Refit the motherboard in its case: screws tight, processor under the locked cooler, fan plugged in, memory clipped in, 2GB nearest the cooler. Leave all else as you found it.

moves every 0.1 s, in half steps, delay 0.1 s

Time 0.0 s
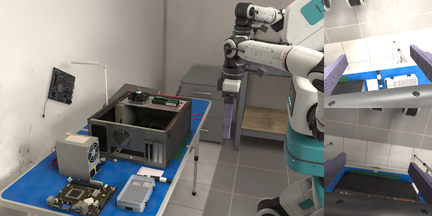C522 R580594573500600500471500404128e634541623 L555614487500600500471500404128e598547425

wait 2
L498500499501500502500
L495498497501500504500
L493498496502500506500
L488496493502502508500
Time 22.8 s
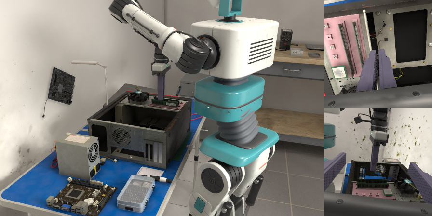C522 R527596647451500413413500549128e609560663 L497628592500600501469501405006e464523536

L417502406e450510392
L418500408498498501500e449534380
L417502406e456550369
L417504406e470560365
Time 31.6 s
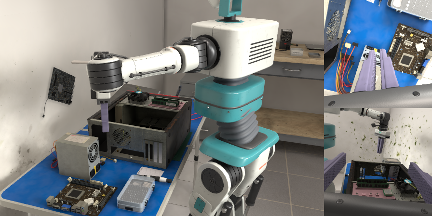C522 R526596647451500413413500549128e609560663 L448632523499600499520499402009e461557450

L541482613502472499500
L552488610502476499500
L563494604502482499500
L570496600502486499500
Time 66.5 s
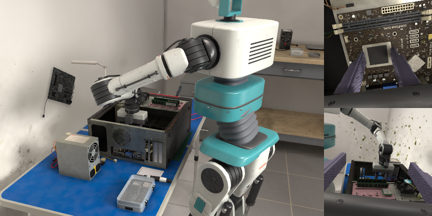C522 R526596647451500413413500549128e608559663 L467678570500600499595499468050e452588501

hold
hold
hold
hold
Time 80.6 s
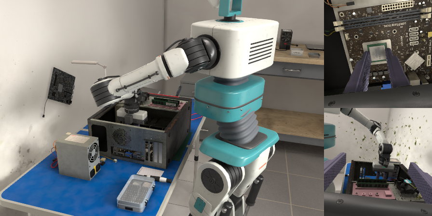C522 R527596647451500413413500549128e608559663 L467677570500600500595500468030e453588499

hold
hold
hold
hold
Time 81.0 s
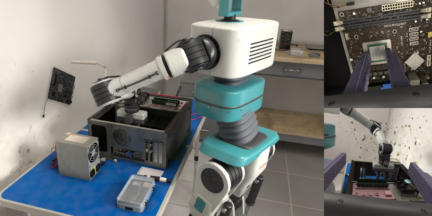C522 R527596647451500413413500549128e608559663 L467677570500600500595500468030e453588499

hold
L500500500500500500510
L500500500500500500506
hold
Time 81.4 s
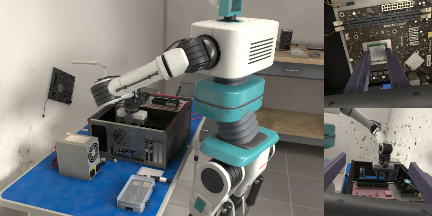C522 R527596647451500413413500549128e608559663 L467677570500600500595500468030e453588499

hold
hold
hold
hold
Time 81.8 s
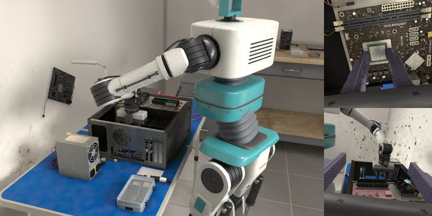C522 R527596647451500413413500549128e608559663 L467677570500600500595500468036e453588499

hold
hold
hold
hold
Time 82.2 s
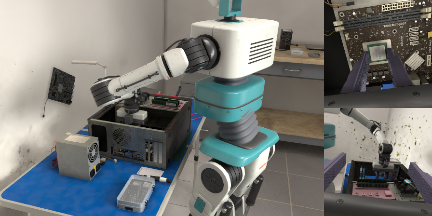C522 R527596647451500413413500549128e608559663 L467677570500600500595500468036e453588499

hold
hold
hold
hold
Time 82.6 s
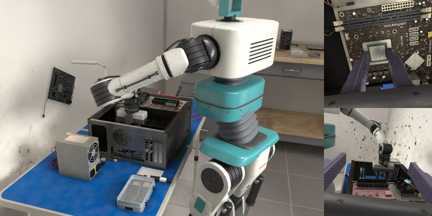C522 R527596647451500413413500549128e608559663 L467677570500600500595500468036e453588499

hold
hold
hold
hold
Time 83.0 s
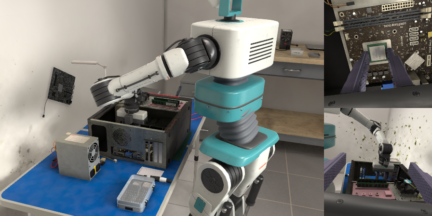C522 R527596647451500413413500549128e608559663 L467677570500600500595500468036e453588499

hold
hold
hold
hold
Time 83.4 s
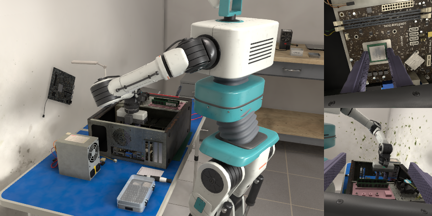C522 R527596647451500413413500549128e608559663 L467677570500600500595500468036e453588499

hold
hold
L500468500
L500432500
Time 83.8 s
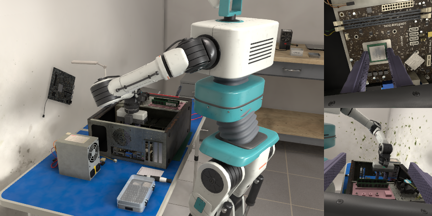C522 R527596647451500413413500549128e608559663 L467677570500600500595500468036e453588499

L500404500500502500500
L503390503498506501500
L512384513498512499500
L523384522498516499500
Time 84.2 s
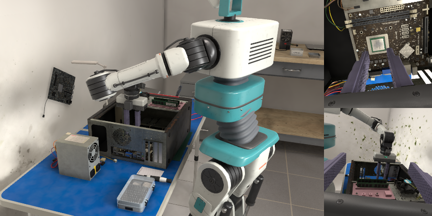C522 R527596647451500413413500549128e608559663 L467658570499600500594501466036e449580497

L530388531498520501500e490454543
L537396539500522500500e494452556
L549422558499522498500
L559452578498522499500
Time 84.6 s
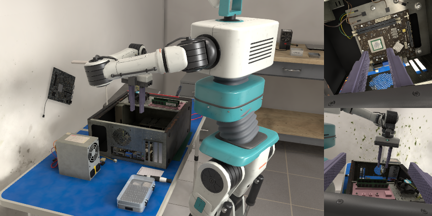C522 R527596647451500413413500549128e608559663 L473633576499600501588501453036e447570506

L566478593498520501500
L569494598500518500500
L568500599502516499500
L568502599502516499500
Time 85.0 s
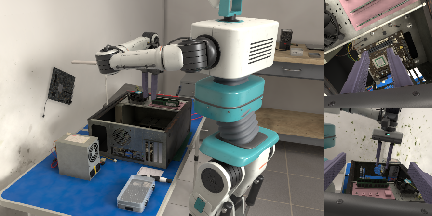C522 R527596647451500413413500549128e608559663 L487627596500600499580500439036e454568530

L568502601502518499500
L567506597502518499500
L552526574502514501500
L532546549502512501500
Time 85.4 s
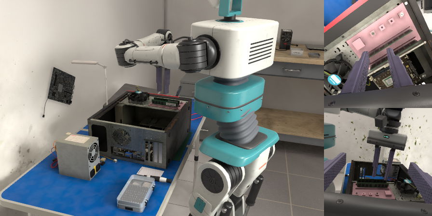C522 R527596647451500413413500549128e608559663 L503627617500600498571499430036e468566551

L511552524502510499500
L502544508504506499500
L498526501
hold
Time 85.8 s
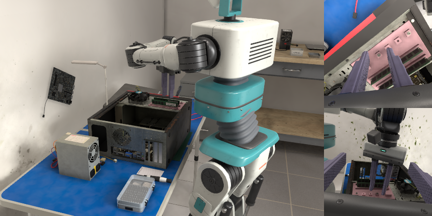C522 R527596647451500413413500549128e608559663 L507637623500600499566499425036e475570556

L500500500
L500500500500500500500
L500500500500500500495
hold
hold
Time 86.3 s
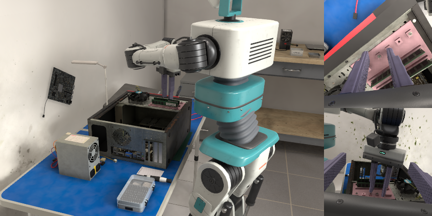C522 R527596647451500413413500549128e608559663 L507638623500600500566500424036e475570556

hold
L500500500500500500495
hold
L500500500500500500495
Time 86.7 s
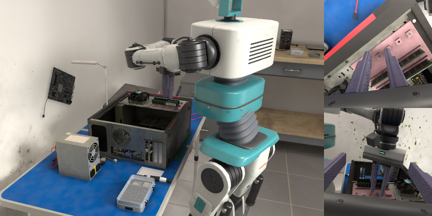C522 R527596647451500413413500549128e608559663 L507638623500600500566500424027e475570556

hold
L500500500500500500495
hold
L500500500500500500495
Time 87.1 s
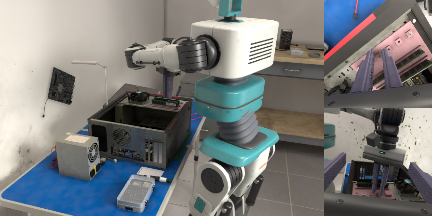C522 R527596647451500413413500549128e608559663 L507638623500600500566500424017e475570556

hold
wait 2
L502504499
L502508499
L502510499500502500503
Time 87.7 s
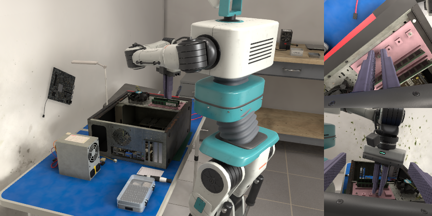C522 R527596647451500413413500549128e608559663 L507638623500600500566500424012e475570556

L500510500
L500508500
hold
L500502500500500500495
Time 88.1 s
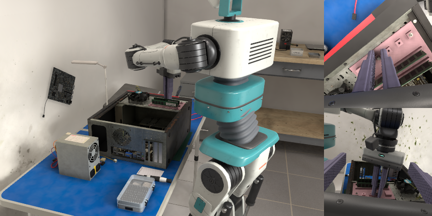C522 R527596647451500413413500549128e608559663 L507640623500600500565500424015e475571556

hold
hold
hold
hold
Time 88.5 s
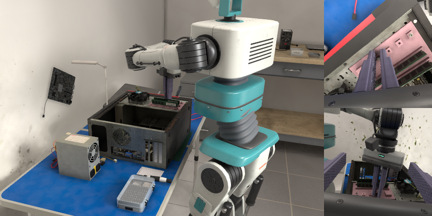C522 R527596647451500413413500549128e608559663 L507640623500600500565500424010e475571556

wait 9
L500502500500500500497
hold
hold
hold
L500502500500500500497
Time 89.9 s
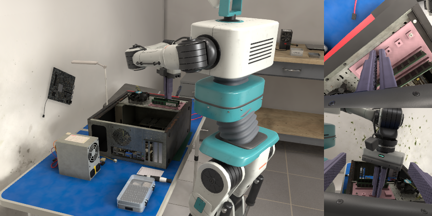C522 R527596647451500413413500549128e608559663 L507640623500600500565500424006e475571556

hold
hold
L500502500500500500504
hold
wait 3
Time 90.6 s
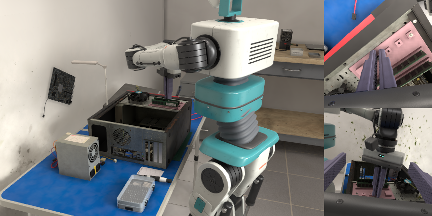C522 R527596647451500413413500549128e608559663 L507640623500600500565500424006e475571556

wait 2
L500498500
L500492500
L500484500
L498476501
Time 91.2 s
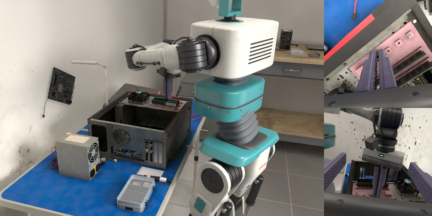C522 R527596647451500413413500549128e608559663 L507639623500600500565500424006e475571556

L495456497
L484438490500498500500
L453446468502488499500
L423466446501476498500
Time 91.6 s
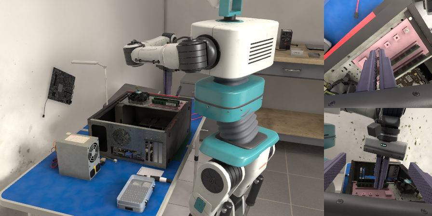C522 R527596647451500413413500549128e608559663 L506630622500600500565500424006e473566555

L405486435503472495500
L400496432503474497500
L402500432501474498500
L402502433501472498500
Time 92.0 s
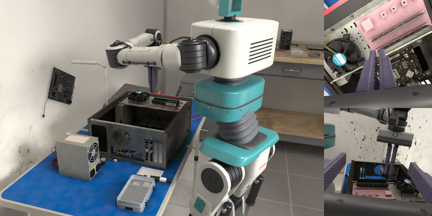C522 R526596647451500413413500549128e608559663 L486625609501600504578501438006e457566537

L401506434501472498500
L406516437503472497500
L434554455501476498500
L463594476502484499500
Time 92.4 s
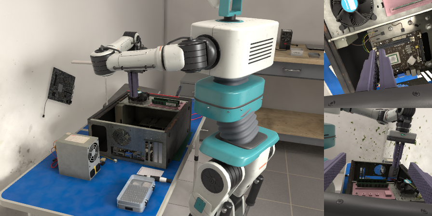C522 R527596647451500413413500549128e608559663 L465627595503600506590500456006e449567517

L484614490501490502500
L495618497502492501500
L500616500502494499500
L500608500
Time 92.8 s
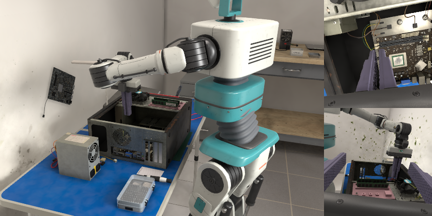C522 R527596647451500413413500549128e608559663 L460650591503600507594500465006e450577512

L501586502
L500560500
L500532500
hold
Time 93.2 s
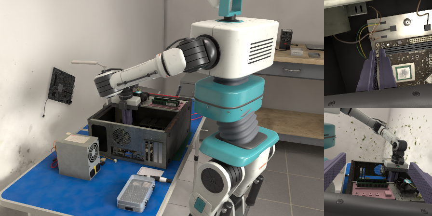C522 R527596647451500413413500549128e608559663 L460669591503600507594499466006e453585513

hold
hold
hold
L504502507
L507504515501498502500
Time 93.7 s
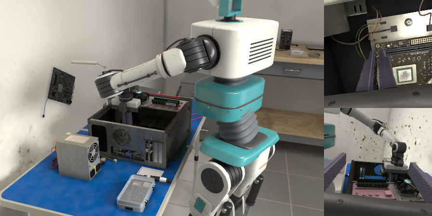C522 R527596647451500413413500549128e608559663 L460671591503600508594500466006e453586513

L508508519
L508510519
L506512513
L502512508
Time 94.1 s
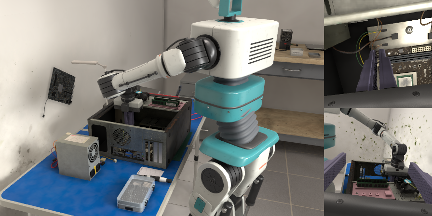C522 R527596647451500413413500549128e608559663 L462672595502600508594500467006e455587517

L501514504
L498514501
L498512499
L500510500
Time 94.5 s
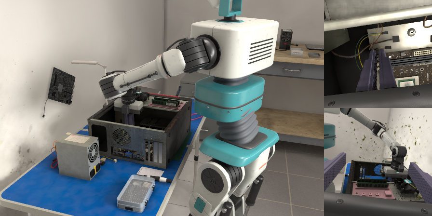C522 R527596647451500413413500549128e608559663 L462675596502600508594501467006e456588518

L502508499
L500506500
L500504500
hold
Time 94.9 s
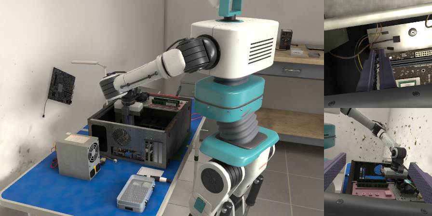C522 R527596647451500413413500549128e608559663 L462677596502600508594501467006e456589518

hold
hold
hold
hold
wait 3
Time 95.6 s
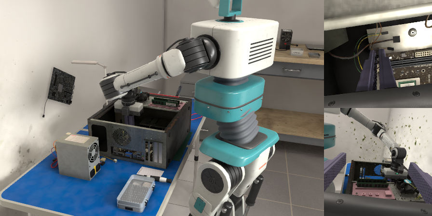C522 R527596647451500413413500549128e608559663 L462677596502600508594501467006e456589518

hold
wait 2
L500496500
L500492500
L501492504
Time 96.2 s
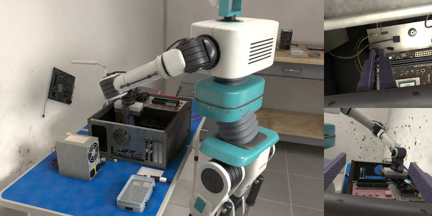C522 R527596647451500413413500549128e608559663 L462676596502600508594501467006e456589518

L502496506
L501502504
L500506500
L500508500
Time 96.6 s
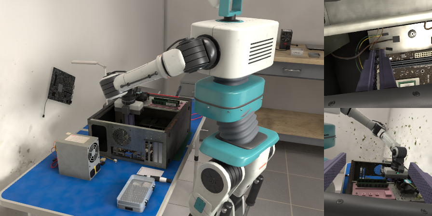C522 R527596647451500413413500549128e608559663 L462676597502600508594501467006e456589519

L500506500
L500504500
hold
hold
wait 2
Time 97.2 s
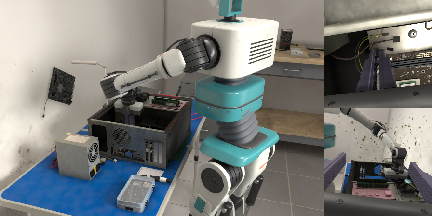C522 R527596647451500413413500549128e608559663 L462677597502600508594501467006e457589519

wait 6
L500500500
L500496500
L499492498
L499494496
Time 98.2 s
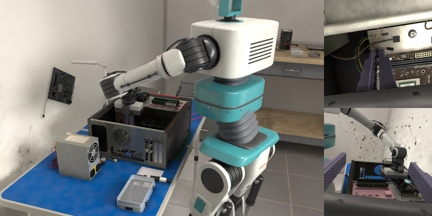C522 R527596647451500413413500549128e608559663 L462676597502600508594501467006e457589519

L499500496
L499506498
L499508498
L500506500
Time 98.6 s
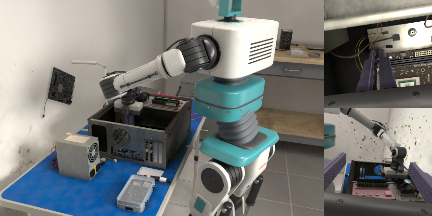C522 R527596647451500413413500549128e608559663 L462676596502600508594501467006e456589518

hold
hold
hold
hold
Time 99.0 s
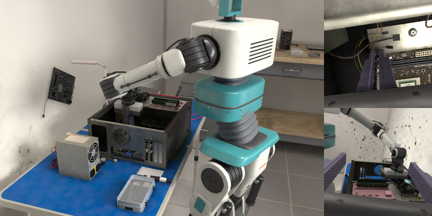C522 R527596647451500413413500549128e608559663 L462677596502600508594501467006e456589518

hold
hold
hold
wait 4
L500498500
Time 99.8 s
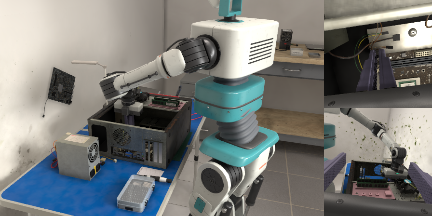C522 R527596647451500413413500549128e608559663 L462677596502600508594501467006e456589518

L500494500
L500492500
L502494499
L502500499
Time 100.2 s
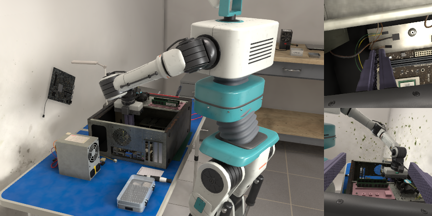C522 R527596647451500413413500549128e608559663 L462676596502600508594501467006e456589518

L500506500
L500508500
L500506500
L500504500
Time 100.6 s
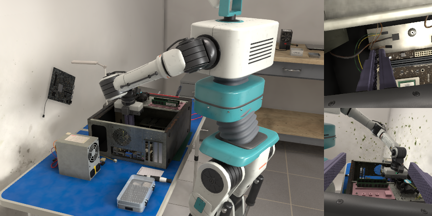C522 R527596647451500413413500549128e608559663 L462676596502600508594501467006e456589518

hold
hold
hold
hold
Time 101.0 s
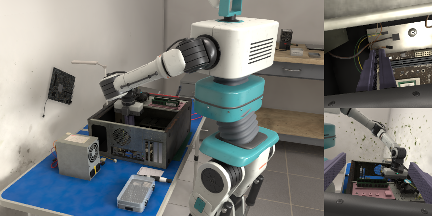C522 R527596647451500413413500549128e608559663 L462677596502600508594501467006e456589518

hold
L500500500500500500510
L500500500500500500504
hold
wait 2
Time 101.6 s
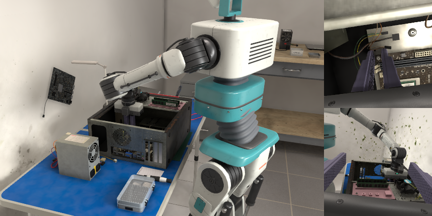C522 R527596647451500413413500549128e608559663 L462677596502600508594501467010e457589518

hold
hold
hold
hold
